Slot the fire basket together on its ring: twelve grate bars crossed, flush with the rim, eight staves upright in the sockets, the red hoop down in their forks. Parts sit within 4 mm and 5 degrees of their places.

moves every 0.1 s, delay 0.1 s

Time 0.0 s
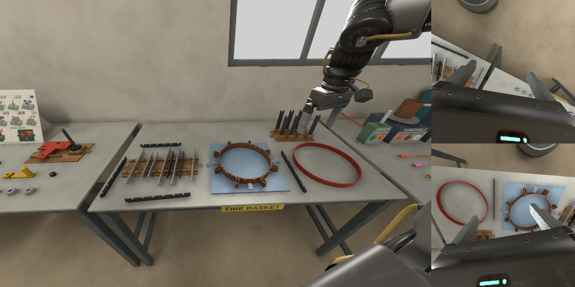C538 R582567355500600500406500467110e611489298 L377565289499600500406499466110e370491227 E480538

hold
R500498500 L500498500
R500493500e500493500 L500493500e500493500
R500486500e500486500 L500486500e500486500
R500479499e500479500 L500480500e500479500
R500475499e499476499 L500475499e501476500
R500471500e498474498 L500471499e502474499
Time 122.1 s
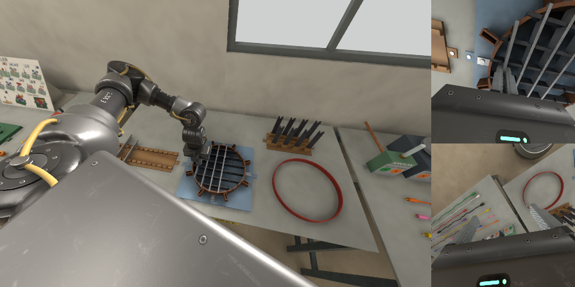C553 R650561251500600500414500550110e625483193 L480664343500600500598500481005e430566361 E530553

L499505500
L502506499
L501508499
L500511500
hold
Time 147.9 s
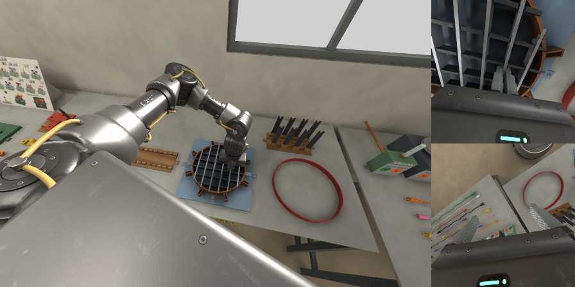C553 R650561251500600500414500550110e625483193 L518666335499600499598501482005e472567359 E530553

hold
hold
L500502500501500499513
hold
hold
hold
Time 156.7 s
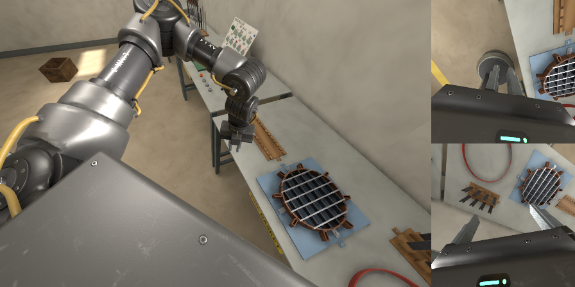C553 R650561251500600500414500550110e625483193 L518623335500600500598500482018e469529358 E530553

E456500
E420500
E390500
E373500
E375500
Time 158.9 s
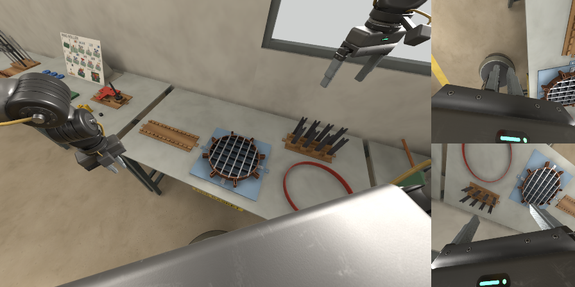C553 R592561351500600500403500474110e616483292 L412621312500600500574500567018e367529280 E485553

L439499487500492500500e469506455
L442500488500492501500e475507460
L449500490500493501500e481505466
L461500493500495501500e487502474
L474499495500496500500
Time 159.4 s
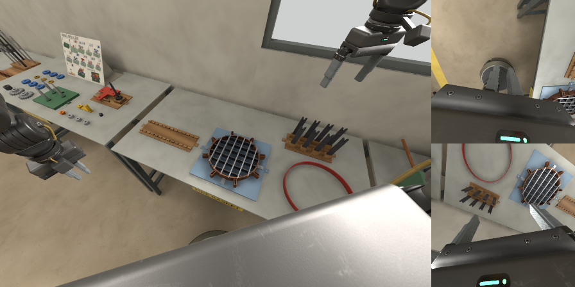C553 R592561351500600500403500474110e616483292 L384621306500600500565500576018e353531260 E485553

L487500497
hold
hold
hold
hold
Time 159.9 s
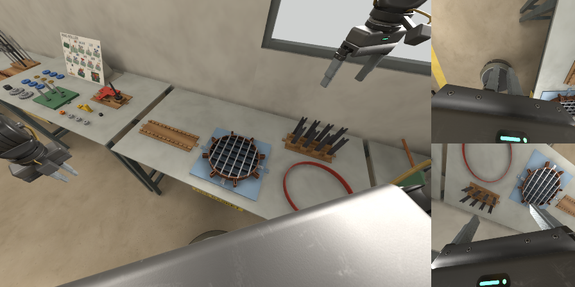C553 R592561351500600500403500474110e616483292 L377621305500600500562500578018e351531255 E485553

R502500499
R506499499501501501500
R510499499501502502500
R515498498502503503500e510502490
R519499497502503503500e512502487
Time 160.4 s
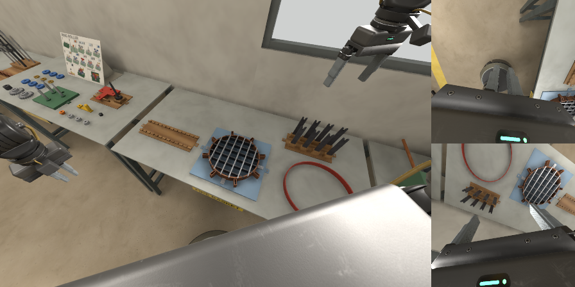C553 R596561350498600501403498477110e619484290 L377621305500600500562500578018e351531255 E485553

R523499495502504504500e515504483
R526500494502504505500e519508482
R529502493503505506500e521511479
R531504492503505507500e523513478
R532508491503505508500e525516476
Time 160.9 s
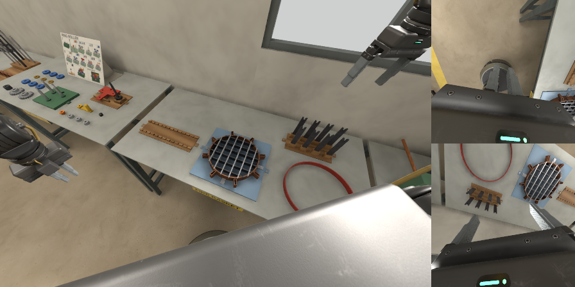C553 R607561348490599506402491483110e626487283 L377621305500600500562500578018e351531255 E485553

R532510490503505508500e526519476
R532515489503505509500e526524476
R530519488503504510500e527528476
R527524488503504511500e527532477
R523528490503503512500e526535480
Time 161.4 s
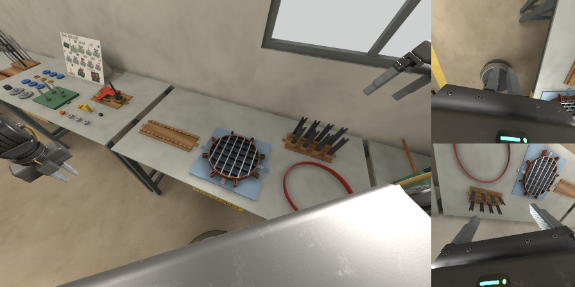C553 R622568343475596512403476489110e639497271 L377621305500600500562500578018e351531255 E485553

R519533491503501512500
R513537493503500513500
R506540496503499513500
R499542499503497513500e518547497
R493543502503495512500e515548503
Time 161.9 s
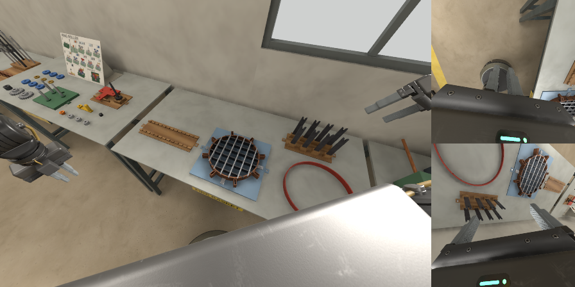C553 R628585339455587517411456488110e650516264 L377621305500600500562500578018e350531255 E485553

R486543505504494512500e511548508
R480542508504492511500e507544513
R474539512504491510500e504541518
R469536514504489509500e501539524
R466532516504488507500e498532528
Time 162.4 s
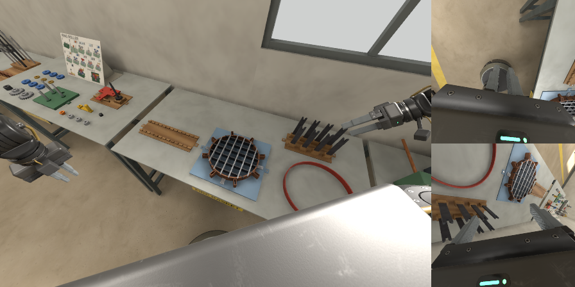C553 R620605343437576516423441474110e655539268 L377621305500600500562500578018e350531255 E485553

R463527518505487506500e494528532
R463524518505487504500e492522533
R463518519506486503500
R465515519506486501500
R468511519506486499500e486507535
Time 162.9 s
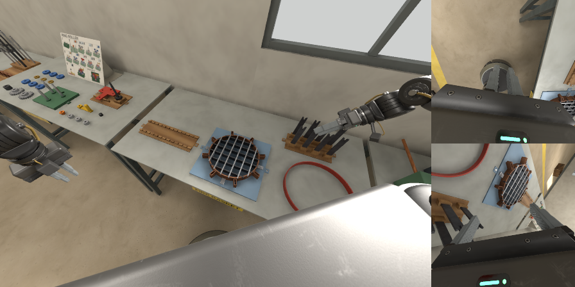C553 R602617352428569506437438453110e652551283 L377621305500600500562500578018e351531255 E485553

R472508518506486497500e485500534
R477506518507486494500e484490533
R482505517507486491500e483486532
R489504517506486487500e481482533
R496504516506486484500e479480531
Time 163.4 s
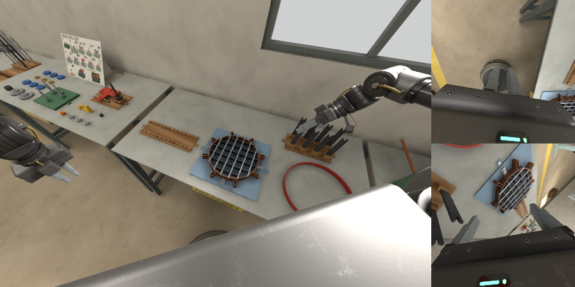C553 R590622362436577496446452431110e643550303 L377622305500600500562500578018e351532255 E485553

R503501515506487481500e480477527
R509498514506488480500e479475524
R515495514506488479500e480474521
R519492513506489479500e481473517
R521489513506490479500e482473514
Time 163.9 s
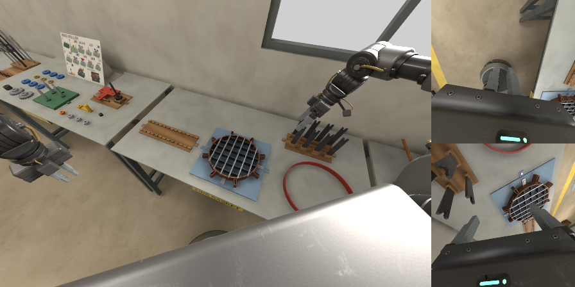C553 R594621368462592494450474417110e635540313 L377621305500600500562500578018e351531255 E485553

R522486512505491480500e484473510
R522485510504493482500e485478509
R520485509504494485500e487480507
R517487507503495488500
R514488505502496490500
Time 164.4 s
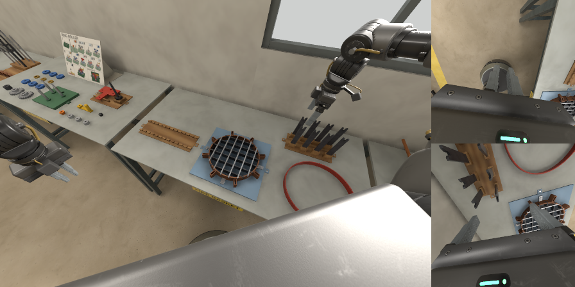C553 R605613374493600499457496410110e627526318 L377621305500600500562500578018e351531255 E485553

R510492503501498493500
R505495502501499496500
R502498501
hold
hold
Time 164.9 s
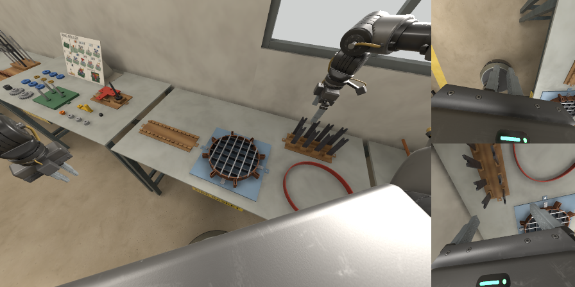C553 R608611375500600500459500409110e625524319 L377621305500600500562500578018e351531255 E485553

R500506500500500500460
R500512500500500500460
R500521500500500500460e502516504
R500528500500500500460e503523505
R501531500500500500460e503525505
R501530501500500500460
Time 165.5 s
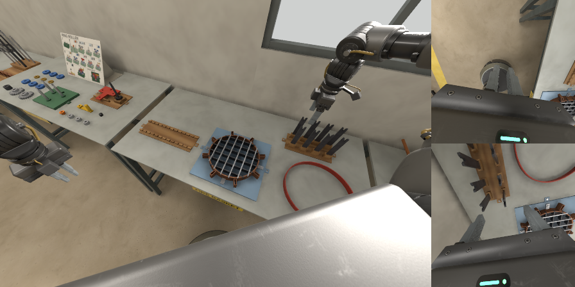C553 R608618375500600500459500409077e626530320 L377621305500600500562500578018e351531255 E485553

R501523501500500500461
R500516500
R499508500
hold
hold
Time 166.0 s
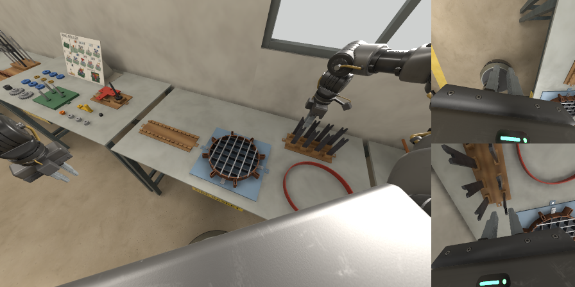C553 R608629375500600500459500409024e626536322 L377621305500600500562500578018e351531255 E485553

hold
hold
R499505498
R497511496
R497517496e503515500
R498520498e503517500
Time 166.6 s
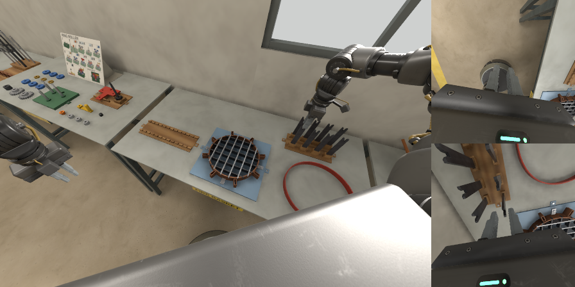C553 R607631374500600500459500409024e626537322 L377621305500600500562500578018e351531255 E485553

R500523499e502519501
R500522500e500513502
R500518500e498509503
R500513500
R499507500
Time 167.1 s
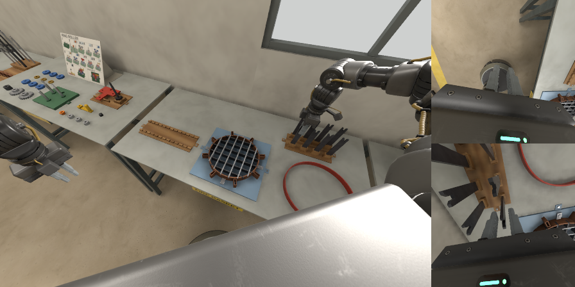C553 R607641374500600500459500409024e626544323 L377621305500600500562500578018e351531255 E485553

hold
hold
R500500500500500501476
hold
hold
hold
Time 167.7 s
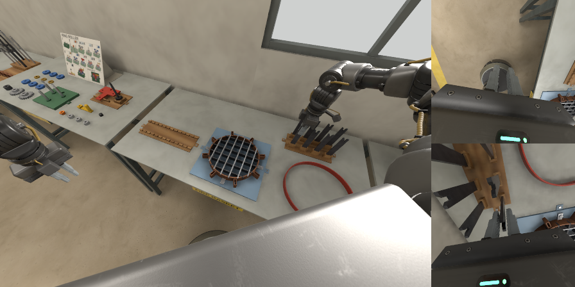C553 R607643374499600500459499409008e626545323 L377621305500600500562500578018e351531255 E485553

hold
hold
R500491500
R500482500
R499471500
R495465499500499499500
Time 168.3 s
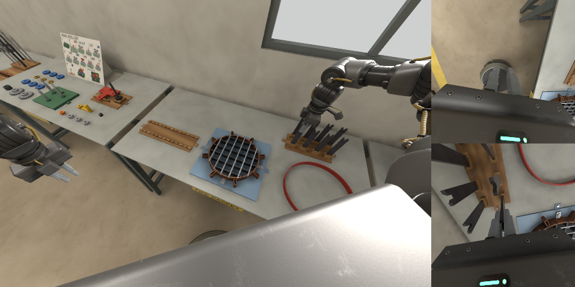C553 R607639374499600500459499409006e626544322 L377621305500600500562500578018e350531255 E485553

R484467497500498499500
R471474495500497500500
R456485493500496500500e488490509
R446492492500495500500e480490515
R440497491500494500500
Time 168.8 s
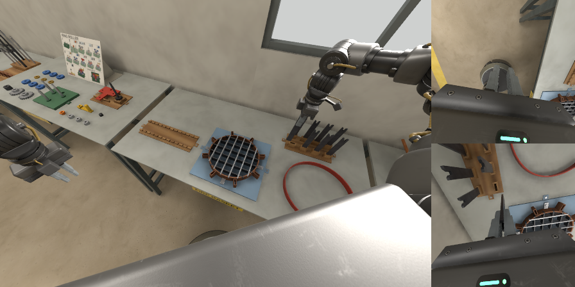C553 R594626372500600500463500407006e625538323 L377621305500600500562500578018e350531255 E485553

R438498491500494501500
R438499490500494501500
R438500490500494500500
R438500490500494500500e459494523
R438499491499494500500
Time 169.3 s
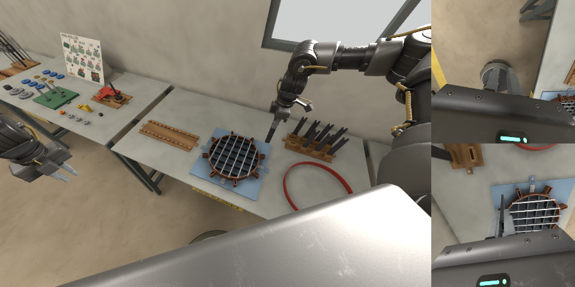C553 R564626368500600501473501404006e611536332 L377621305500600500562500578018e350531255 E485553

R438499491499495501500
R439499491500495501500
R439499490500494500500
R439499490500494500500
R438499490500494500500e445499512
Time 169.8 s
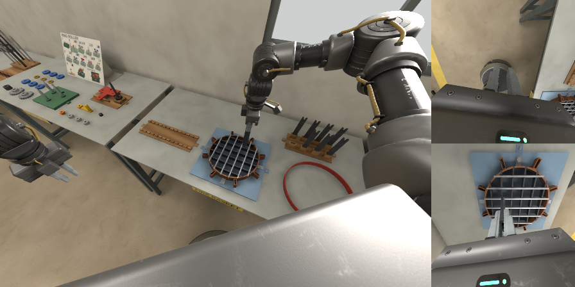C553 R534626363500600500482500402006e589534342 L377621305500600500562500578018e351531255 E485553

R439499491500494500500e446497508
R439499491500494500500e444497505
R439499491500494501500
R441500491501494501500
R445502491500495500500
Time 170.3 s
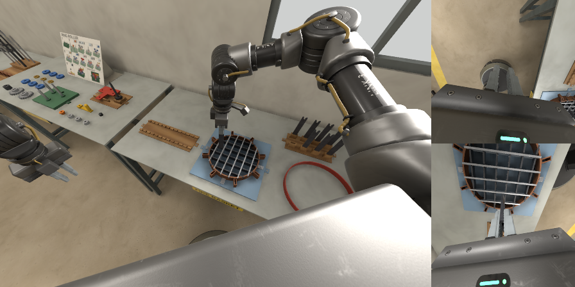C553 R505626359500600500492500400006e562534346 L377621305500600500562500578018e351531255 E485553

R454505492500496500500
R466508494500497500500
R481512497
R493513499
R500509500
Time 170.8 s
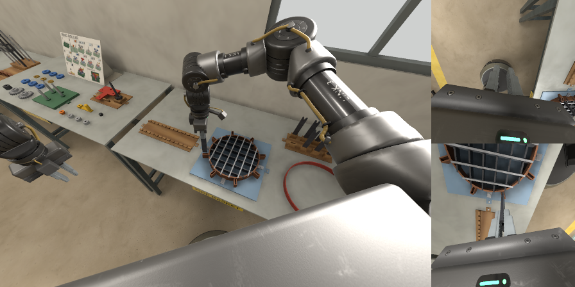C553 R487630356501600500498500400006e542539345 L377621305500600500562500578018e351531255 E485553

R501504500
hold
hold
hold
hold
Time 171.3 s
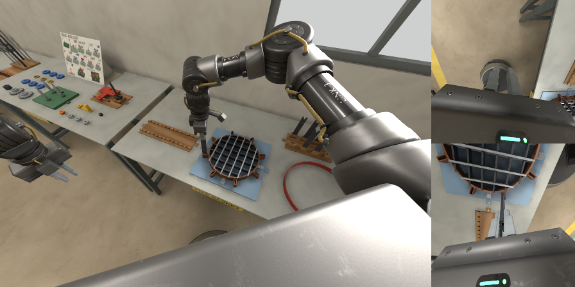C553 R487631356500600500497500400006e542540345 L377621305500600500562500578018e351531255 E485553

hold
R501502500
R502505500
R502506500
R501505499
R500503498
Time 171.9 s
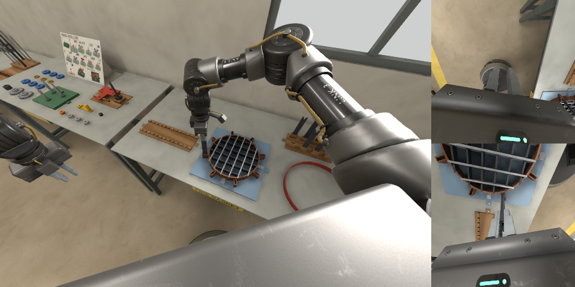C553 R487633356500600500497500400006e542541345 L377621305500600500562500578018e351531255 E485553

R500501495
R500501493
R500502494e500498500
R500503498
R500503502498499500500
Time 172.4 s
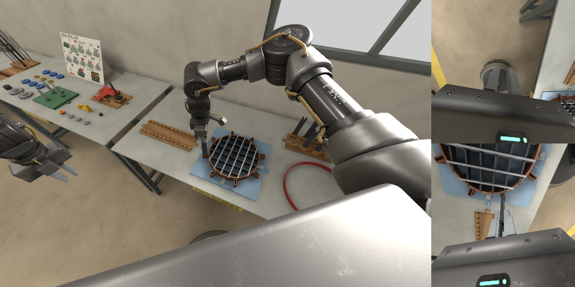C553 R487635355500600502497502400006e543541345 L377621305500600500562500578018e351531255 E485553

R500503502
hold
hold
hold
R500506500
R500512500
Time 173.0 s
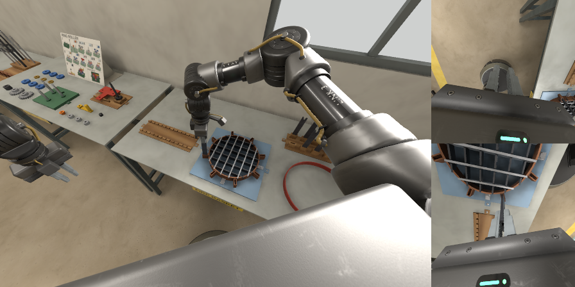C553 R487636356500600500498500400006e542542345 L377621305500600500562500578018e351531255 E485553

R500516500
R500514500
R501510500
hold
hold
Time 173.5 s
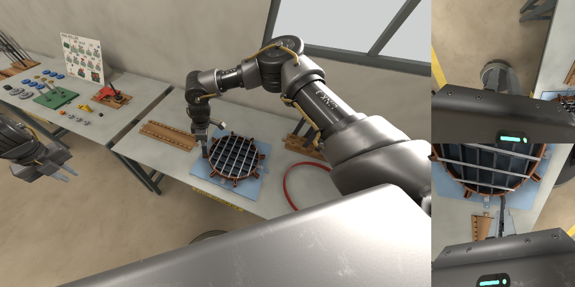C553 R487642356500600500498500400006e541546345 L377621305500600500562500578018e351531255 E485553

hold
hold
R500501500500500500518
hold
hold
hold
